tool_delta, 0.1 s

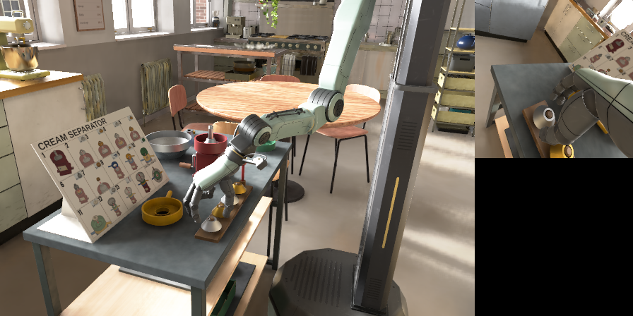R -57 534 890, 0 100 0, -96 0 -27, 63, tips 20 15 149, 31 97 150, 8 97 150, -14 48 80. Base. Camera 599, 1 38 93, 100 -3 0

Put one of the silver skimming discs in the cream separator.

R501500511500500500499t500500500i500499500m500499500r500499499 B500500500
